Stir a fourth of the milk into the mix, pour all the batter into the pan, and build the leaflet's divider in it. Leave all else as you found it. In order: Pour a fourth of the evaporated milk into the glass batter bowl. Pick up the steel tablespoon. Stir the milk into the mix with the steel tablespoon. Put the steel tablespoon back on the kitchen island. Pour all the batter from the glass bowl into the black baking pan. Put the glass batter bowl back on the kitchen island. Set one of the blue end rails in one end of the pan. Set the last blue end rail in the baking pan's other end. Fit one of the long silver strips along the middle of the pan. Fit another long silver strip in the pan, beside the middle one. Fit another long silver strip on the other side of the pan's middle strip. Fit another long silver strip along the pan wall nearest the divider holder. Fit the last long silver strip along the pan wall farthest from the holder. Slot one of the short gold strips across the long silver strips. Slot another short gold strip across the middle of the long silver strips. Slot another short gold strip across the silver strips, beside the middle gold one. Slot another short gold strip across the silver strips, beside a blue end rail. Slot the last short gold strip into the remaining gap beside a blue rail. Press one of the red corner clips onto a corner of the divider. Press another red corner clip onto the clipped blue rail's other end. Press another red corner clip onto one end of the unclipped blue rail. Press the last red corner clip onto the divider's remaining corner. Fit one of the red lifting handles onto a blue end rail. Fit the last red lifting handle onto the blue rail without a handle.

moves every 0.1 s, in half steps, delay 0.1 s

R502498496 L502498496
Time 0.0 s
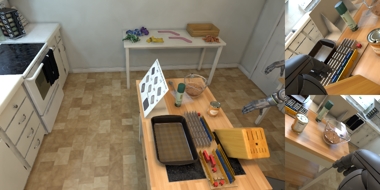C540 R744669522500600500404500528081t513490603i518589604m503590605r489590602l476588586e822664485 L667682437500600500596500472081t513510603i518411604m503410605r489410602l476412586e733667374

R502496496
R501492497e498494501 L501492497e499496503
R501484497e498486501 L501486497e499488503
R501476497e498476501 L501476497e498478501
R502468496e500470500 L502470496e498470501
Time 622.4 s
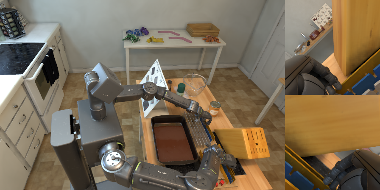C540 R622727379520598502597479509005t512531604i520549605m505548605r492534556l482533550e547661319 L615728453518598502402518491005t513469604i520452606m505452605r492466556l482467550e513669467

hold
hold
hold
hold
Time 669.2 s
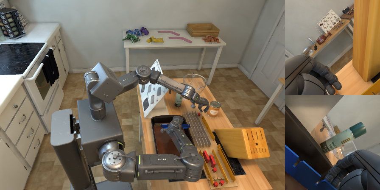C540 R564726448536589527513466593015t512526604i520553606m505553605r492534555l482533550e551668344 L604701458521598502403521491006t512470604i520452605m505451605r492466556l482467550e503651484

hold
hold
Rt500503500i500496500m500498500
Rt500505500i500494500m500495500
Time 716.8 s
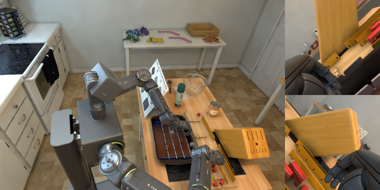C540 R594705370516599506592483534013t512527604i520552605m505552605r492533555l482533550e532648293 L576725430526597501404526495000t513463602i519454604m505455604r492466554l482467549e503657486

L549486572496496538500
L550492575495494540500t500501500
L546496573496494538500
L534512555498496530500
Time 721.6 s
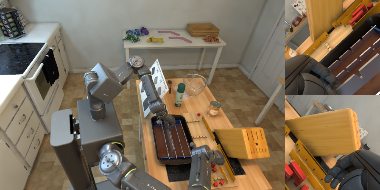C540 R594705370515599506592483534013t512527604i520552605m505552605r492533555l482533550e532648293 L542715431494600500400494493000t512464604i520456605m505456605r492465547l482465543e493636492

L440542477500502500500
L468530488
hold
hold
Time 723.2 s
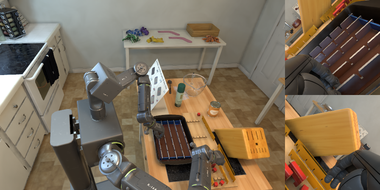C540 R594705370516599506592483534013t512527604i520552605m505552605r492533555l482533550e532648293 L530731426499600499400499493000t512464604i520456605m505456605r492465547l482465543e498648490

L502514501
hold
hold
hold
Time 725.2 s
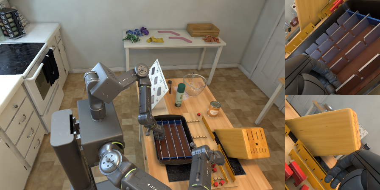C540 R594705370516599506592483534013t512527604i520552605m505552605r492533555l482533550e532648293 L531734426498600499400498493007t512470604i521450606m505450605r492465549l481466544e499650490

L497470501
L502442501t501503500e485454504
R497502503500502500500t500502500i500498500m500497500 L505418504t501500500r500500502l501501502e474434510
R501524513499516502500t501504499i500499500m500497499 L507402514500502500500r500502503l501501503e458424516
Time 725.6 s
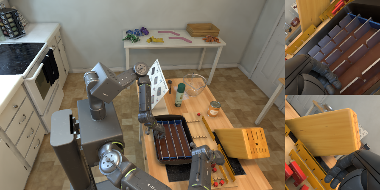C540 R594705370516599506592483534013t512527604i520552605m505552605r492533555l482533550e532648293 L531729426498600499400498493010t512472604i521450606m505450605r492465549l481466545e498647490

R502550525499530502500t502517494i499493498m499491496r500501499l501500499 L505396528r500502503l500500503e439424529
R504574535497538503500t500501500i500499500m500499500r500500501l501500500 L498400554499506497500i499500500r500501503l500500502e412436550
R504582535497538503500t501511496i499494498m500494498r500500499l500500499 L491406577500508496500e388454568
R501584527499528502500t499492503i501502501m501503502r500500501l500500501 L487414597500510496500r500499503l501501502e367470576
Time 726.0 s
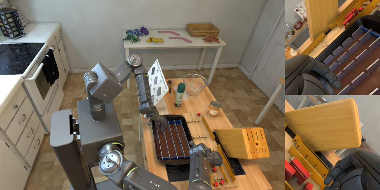C540 R594712373515599503597485521000t513537601i519547604m505546603r492534555l482533549e537649299 L533712430498600499400498495009t513471604i520450606m505450605r492467553l482466548e488634495

R498578514t500504499i500498499m500498499r499500500 L484418603500512496500r500500501l500500501
R496554505t502513495i499493498m499494497r499500498l500500499 L483418602501512494500r500500501l500500501e358524572
Rt500496502i500501501m500503501r500500501l500500501 L483418602501512494500l500500501e363540561
Rr500500501 L484420605501512494500e371546547
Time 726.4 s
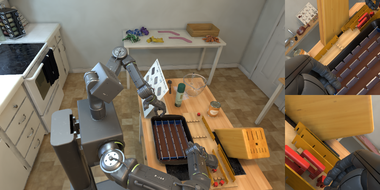C540 R595726376514599501599486509000t513537602i519546604m505545603r491534555l482533550e543655307 L531698448501600499400501501009t513471604i520450606m505450605r492467555l482467549e464631508

Rl500500501 L485422607500512496500
L485420605500512496500
L486424599500510496500
L489446569502508496500
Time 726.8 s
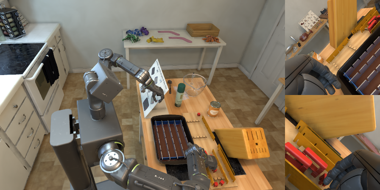C540 R595727376514599501599486509005t513531605i520548605m505549605r492534556l482533550e543655307 L528684466505600498401505509009t513471604i520450606m505450605r492467555l482467550e443640515

hold
L497492512
hold
hold
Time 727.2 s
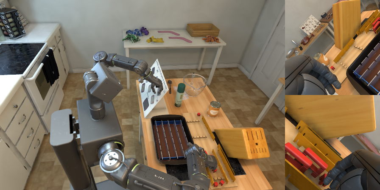C540 R595727376514599501599486509006t513530605i520548605m505549605r492534556l482533550e543655307 L527677475507600498401507512009t513471604i520450606m505450605r492467555l482467550e436644516

hold
R498498499
hold
L499498497
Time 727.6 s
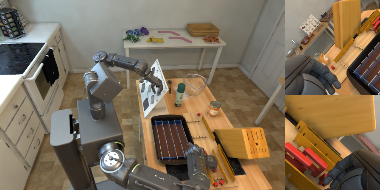C540 R595727376514599501599486509006t513530605i520548605m505549605r492534556l482533550e543655307 L527677475507600499401507512009t513471604i520450606m505450605r492467555l482467550e436644516

hold
hold
L499500497
hold
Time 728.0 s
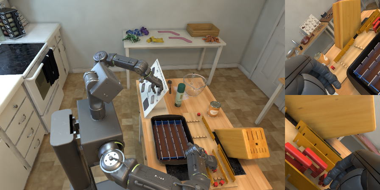C540 R595727376514599501599486509006t513530605i520548605m505549605r492534556l482533550e543655307 L527677475506600499401507512009t513471604i520450606m505450605r492467555l482467550e437644516

hold
R499510493499502502500
R501522487498502504500
R501528487
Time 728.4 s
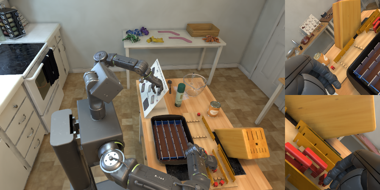C540 R595727376514599501599486509006t513530605i520548605m505549605r492534556l482533550e543655307 L527677475506600499401507512009t513471604i520450606m505450605r492467555l482467550e437644516

R501526492
hold
R499506497
hold
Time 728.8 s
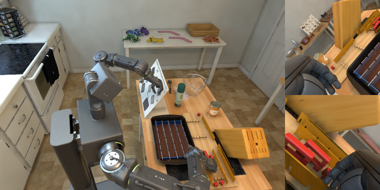C540 R595731375512599500599488509006t513530605i520548605m505549605r492534556l482533550e543658308 L528677475506600499401507512009t513471604i520450606m505450605r492467555l482467550e437644516

hold
Rt500506500i500495500m500495500
hold
Rt500506500i500495500m500495500
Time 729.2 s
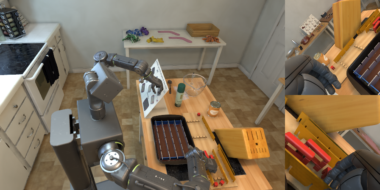C540 R595732375512599500599488509005t513531605i520548605m505549605r492534556l482533550e543658308 L527677475506600499401507512009t513471604i520450606m505450605r492467555l482467550e437644516

Rt500503499i500498500m500499500
Rt502519491i498492496m499493495r500500498l501500499
Rt505533481i496484492m498485491l501500498
R498500499t507541472i495479488m498481487r500500497
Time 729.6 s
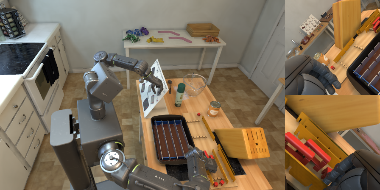C540 R595732374512599500599488509000t513534605i520545606m505546606r492534555l482533550e543658308 L527677475506600499401507512009t513471604i520450606m505450605r492467555l482467550e437644516

Rt506539473i495479488l501500498
Rm497481487r500500498l501500498
Rr500500498
Rr500500498l500500498
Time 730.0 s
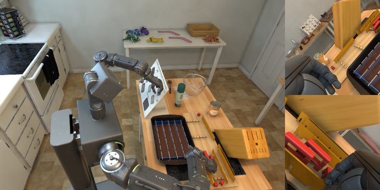C540 R595732375512599500599488509000t512536604i520545605m506545605r492534553l483533547e543658308 L527677475506600499401507512009t513471604i520450606m505450605r492467555l482467550e437644516

hold
Rr500500498l500500498 L498498499
hold
R498494499
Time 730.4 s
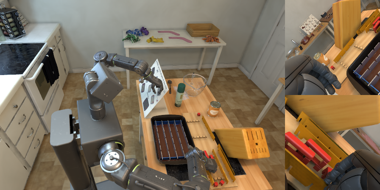C540 R595732375512599500599488509000t512536604i520545605m506545605r492533551l482533546e543658308 L527677475506600499401507512009t513471604i520450606m505450605r492467555l482467550e437644516

R498472499r500501498l500501499
R498444499e494472493
R493414506500496500500e490456489
R487400514502488501500e487448490
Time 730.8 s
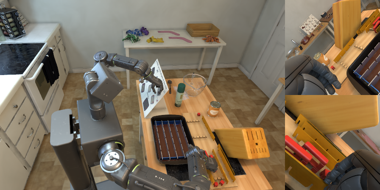C540 R596728374512599500599488509000t512536604i520545605m506545605r492534549l482534544e543656307 L528677475506600499401507512009t513471604i520450606m505450605r492467555l482467550e437644516

R478422534500476500500t507538474i495479488r500501499l500501499e492462494
R468454551500464500500e498478504
R462484564500456500500e506490516
R461496568502454501500
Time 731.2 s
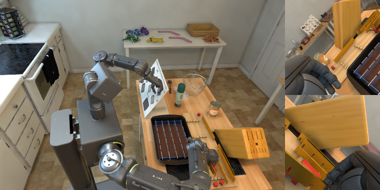C540 R592715380512599502597488520000t512536604i520545605m506545605r492535548l482535543e541649305 L527677475507600499401507512009t513471604i520450606m505450605r492467555l482467550e437644516

R458498569502452501500
R456498568502452501500r499501499
R456498568502452501500
R459498567500452500500
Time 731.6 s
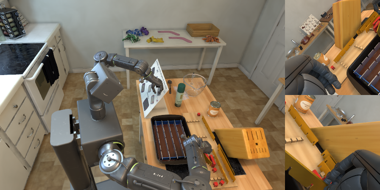C540 R586714392511599505588488546000t513536604i520545605m506545605r492535547l482535543e542648309 L528677475506600499401507512009t513471604i520450606m505450605r492467555l482467550e437644516

R461498568500452500500e513488534
R460500570502452501500e514488541
R458498569502452501500e512484541
R458500569502452501500e513486545
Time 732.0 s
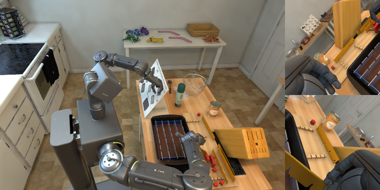C540 R579714404509599508571488569000t513536604i520545605m506545605r491536547l482535543e545647314 L528677475506600499401507512009t513471604i520450606m505450605r492467555l482467550e437644516

R459498567502452501500e512482551
R459498567502452501500e510478560
R461498568503452499500e510480561
R461498568503452499500e510496560
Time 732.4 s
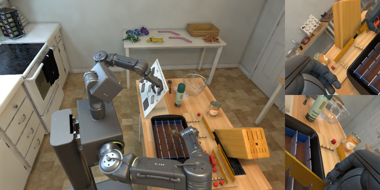C540 R572714416506599510549488587000t513536604i520545605m506545605r491536547l482535543e547644323 L527677475506600499401507512009t513471604i520450606m505450605r492467555l482467550e437644516

R458498569502452501500e511506558
R458498569502452501500
R458496569502452501500
R460502565502454501500
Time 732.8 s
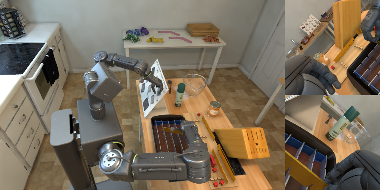C540 R565714428502599512522488597000t513536604i520545605m506545605r491536547l482535543e548643333 L527677475506600499401507512009t513471604i520450606m505450605r492467555l482467550e437644516

R465524554502462501500
R473544540503470499500
R484540521503482499500
R492522507
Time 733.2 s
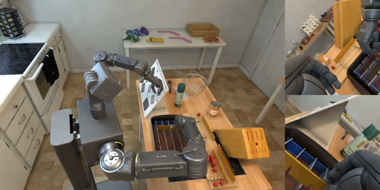C540 R559718439499599512498488599000t513536604i520545605m506545605r491536547l482535543e551653341 L527677475506600499401507512009t513471604i520450606m505450605r492467555l482467550e437644516

hold
hold
hold
hold
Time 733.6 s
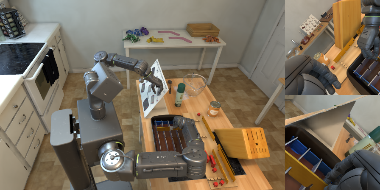C540 R558720440499599513495487599000t513536604i520545605m506545605r491536547l482535543e551656342 L527677475507600499401507512009t513471604i520450606m505450605r492467555l482467550e437644516

hold
hold
hold
R500498496
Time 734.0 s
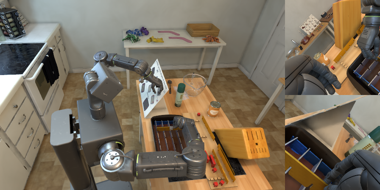C540 R558721440499599513495487599000t513536604i520545605m506545605r491536547l482535543e551656342 L527677475506600499401507512009t513471604i520450606m505450605r492467555l482467550e437644516

hold
hold
hold
R495506496499502502500
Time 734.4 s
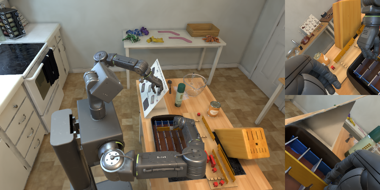C540 R559720440499599513495487599000t513536604i520545605m506545605r491536547l482535543e551657341 L527677475506600499401507512009t513471604i520450606m505450605r492467555l482467550e437644516

R495514498498504504500
R495524498
R497530497e500512509
R497536497
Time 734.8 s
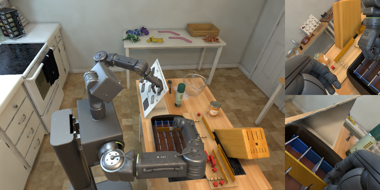C540 R558723440498599512496488599000t513536604i520545605m506545605r491536547l482535543e551657342 L527677475506600499401507512009t513471604i520450606m505450605r492467555l482467550e437644516

R497536497
R497532497
R497526497
R499522497
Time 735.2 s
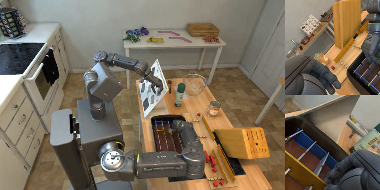C540 R558729440497599512497488599000t513536604i520545605m506545605r491536547l482535543e551660343 L527677475506600499401507512009t513471604i520450606m505450605r492467555l482467550e437644516

R499520497
hold
R497506497
Rt507537474i495478487
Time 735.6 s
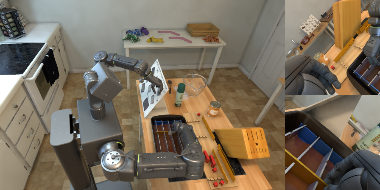C540 R558733440497599512497488599000t513536604i520545605m506545605r491536547l482535543e551663344 L527677475507600499401507512009t513471604i520450606m505450605r492467555l482467550e437644516

hold
hold
Rt503521491i498488495m499490495
Rt500499500i501500500m500499500
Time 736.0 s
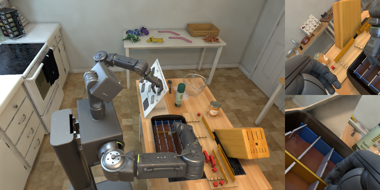C540 R558733440498599512497488599000t513536604i519545605m506545605r491536547l482535543e551663344 L527677475507600499401507512009t513471604i520450606m505450605r492467555l482467550e437644516

Ri500501500m500501500
Rt500499500i499502500m500502500
Rt500499499i499502499m500502499
Rt500498500i500503500m500503500
